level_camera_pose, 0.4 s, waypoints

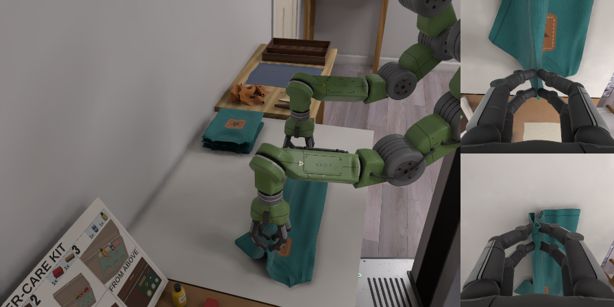R 185 826 1160, 0 100 0, 95 0 -31, 0, tips 18 -9 145, 18 7 144, -18 8 144, -18 -9 145. L 60 813 766, 0 100 0, 95 0 -30, 0, tips 19 7 145, 18 -8 145, -18 -8 145, -18 8 145. Base. Camera 916, -3 57 82, 100 5 0
R546707540500600500595500469000t500500500i500500500m500500500r500500500 L515703442500600500595500470000t500500500i500500500m500500500r500500500 B500500500

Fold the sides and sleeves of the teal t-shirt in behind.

R550702539t500529481i500460469m500460469r500542468 L520698440t500471480i500542467m500542467r500459468
